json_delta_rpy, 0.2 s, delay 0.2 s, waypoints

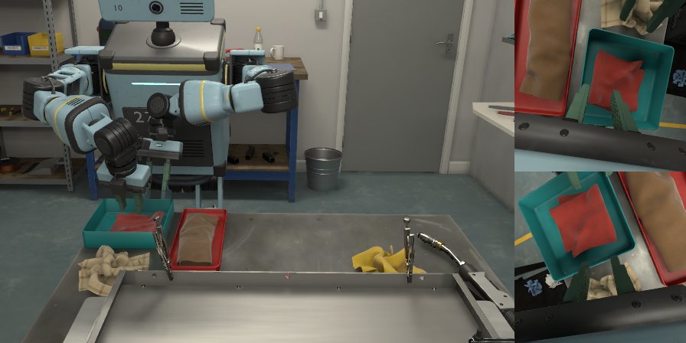R 508 -14 121, -35 -1 -94, 17 98 -7, 32. L 385 22 123, 36 -8 -93, -3 -100 8, 33. Base. Camera 1644 324 659, -93 -3 -36, -3 100 1

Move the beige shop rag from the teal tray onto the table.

{"right": {"position": {"x": 25.9, "y": -36.8, "z": -3.5}, "rotation": {"roll": 2.0, "pitch": 0.1, "yaw": -15.9}}, "left": {"position": {"x": 18.2, "y": 9.3, "z": -1.1}, "rotation": {"roll": 1.9, "pitch": 2.0, "yaw": -3.8}}, "base": {"forward": -0.1, "left": -0.2, "turn_left": 0.0}}
